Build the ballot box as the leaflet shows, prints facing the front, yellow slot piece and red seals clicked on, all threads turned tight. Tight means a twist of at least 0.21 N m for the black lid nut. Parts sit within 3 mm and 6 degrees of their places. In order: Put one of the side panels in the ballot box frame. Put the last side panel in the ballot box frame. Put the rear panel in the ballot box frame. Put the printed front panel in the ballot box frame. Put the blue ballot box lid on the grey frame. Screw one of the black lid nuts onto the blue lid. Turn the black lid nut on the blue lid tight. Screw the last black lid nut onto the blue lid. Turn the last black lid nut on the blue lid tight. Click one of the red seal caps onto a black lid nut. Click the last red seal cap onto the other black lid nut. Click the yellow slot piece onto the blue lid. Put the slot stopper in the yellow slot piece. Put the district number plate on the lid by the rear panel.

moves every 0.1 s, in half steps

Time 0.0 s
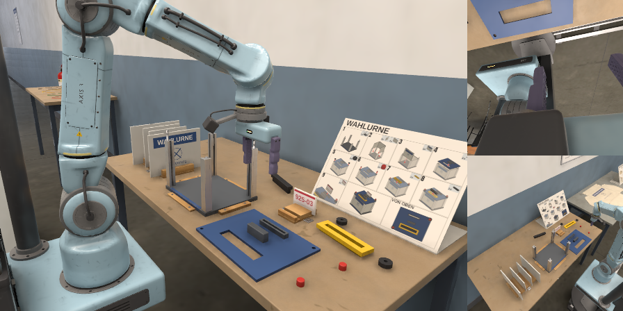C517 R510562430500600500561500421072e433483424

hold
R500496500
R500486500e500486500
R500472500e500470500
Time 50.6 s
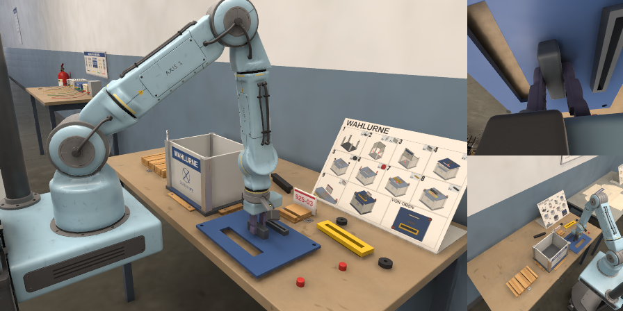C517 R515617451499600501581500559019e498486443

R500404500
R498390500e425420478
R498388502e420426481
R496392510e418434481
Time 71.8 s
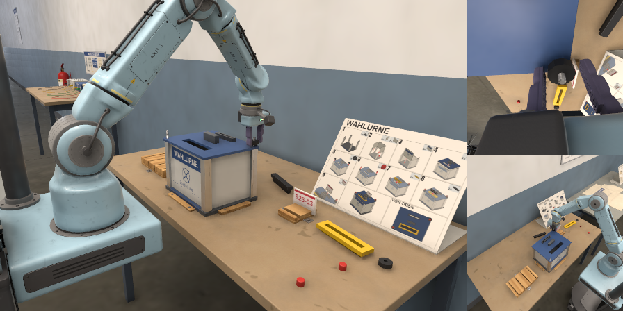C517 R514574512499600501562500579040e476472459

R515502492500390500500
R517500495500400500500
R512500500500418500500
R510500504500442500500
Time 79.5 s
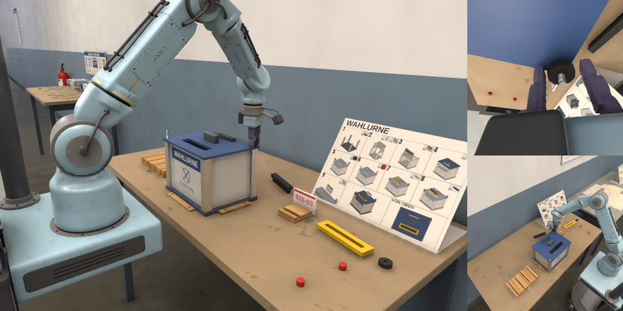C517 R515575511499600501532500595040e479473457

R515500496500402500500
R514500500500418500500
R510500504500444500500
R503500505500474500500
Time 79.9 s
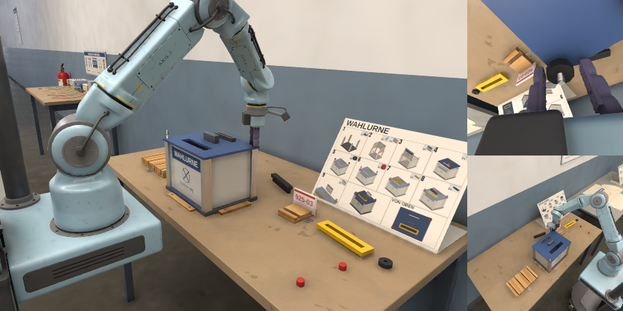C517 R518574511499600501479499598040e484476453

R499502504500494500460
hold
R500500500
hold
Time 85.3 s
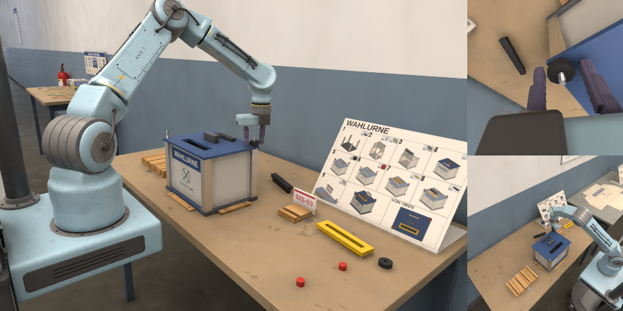C517 R521575517499600500408500461040e455483491

R492500515500384500500
R488500514498384500500
R486500512500384500500
R482500509500384500500
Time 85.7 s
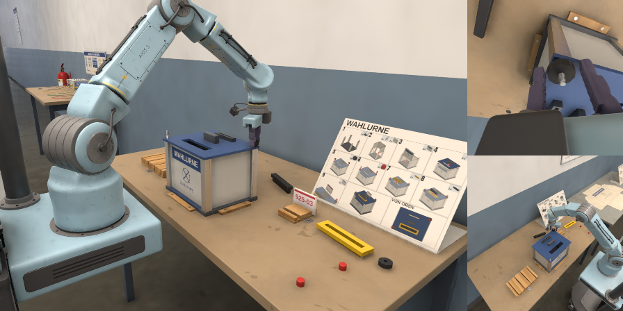C517 R518575520500600500472500404040e460479485

R481500503500382500500
R480500499500382500500
R481500495500386500500
R483500491500386500500
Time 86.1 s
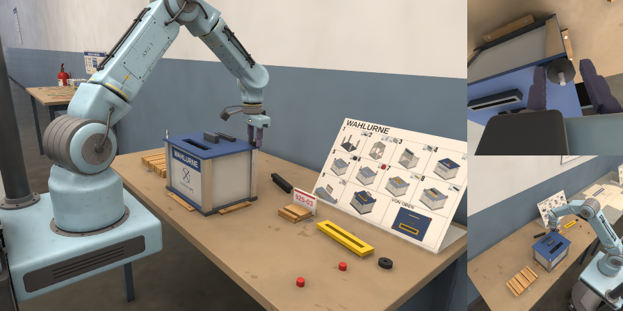C517 R515575520500600501548501412040e464475477

R486500488500384500500
R490500484500384500500
R493500483500384500500
R497500481500384500500
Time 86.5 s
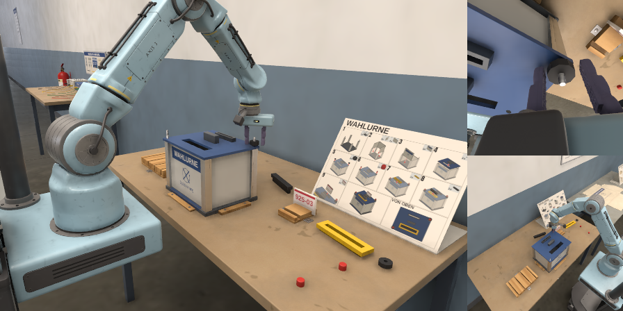C517 R512575516499600501599501483040e469473469

R499500482500386500500
R505500483500386500500
R509500483500388500500
R510502485500390500500
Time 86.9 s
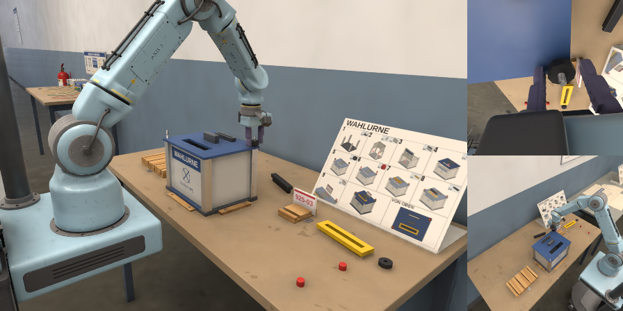C517 R513575512499600501569500572040e476472461

R514500488500392500500
R515500492500392500500
R517502497502400500500
R512502500500418502500
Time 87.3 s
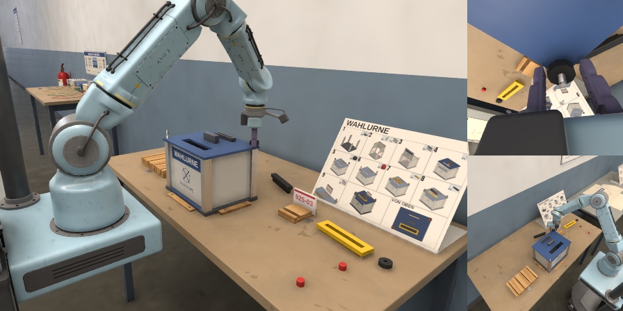C517 R517575511499600501498499600040e482475454

R510500504500440500500
R503500505500470500500
R502500502500492500460
hold
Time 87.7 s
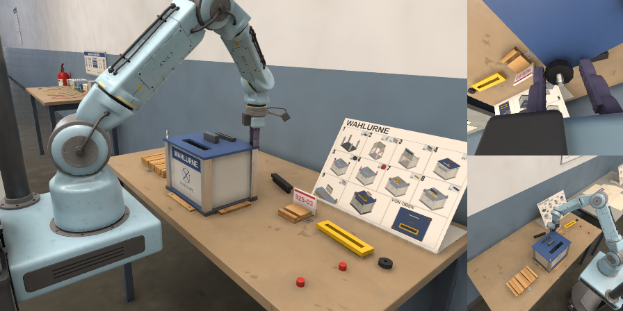C517 R518575511499600501478499597036e485476453

hold
hold
hold
hold
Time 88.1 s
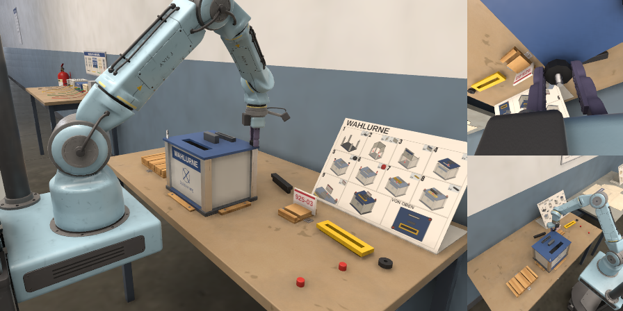C517 R518575512499600501478499598030e485476453

hold
hold
R496500499500526500500
R492500501500556500500e479490517
R489500502500582500500e472486524
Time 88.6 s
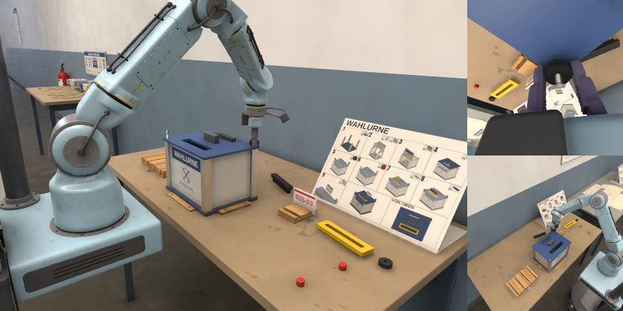C517 R517575512499600501499499600030e483475455

R487500504500600500500e470486526
R487500506500608500500e467488527
R489500508500610500500e467490529
R490498511500612500500
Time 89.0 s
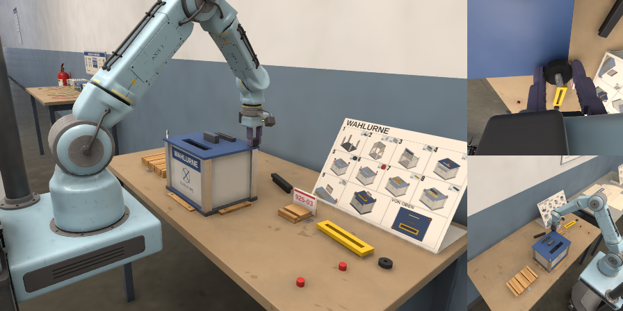C517 R514575513499600501578500563030e476473461

R494498513500616500500
R496498514500616500500
R500498514500616500500
R502498514500616500500
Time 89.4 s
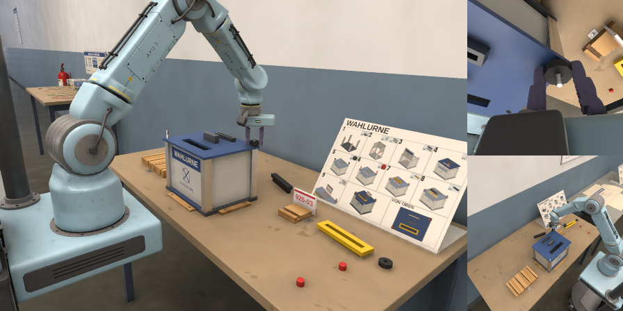C517 R513575516500600501598501480030e470473468

R506498513500614500500
R508498511500614500500
R511498510500616500500
R513498506500616500500
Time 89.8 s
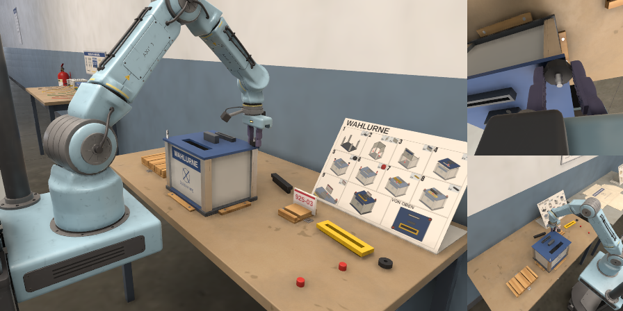C517 R515575519500600500547501412030e465475476

R514498504500616500500
R514498500500616500500
R515498496500614500500
R513496494500614500500e476518537
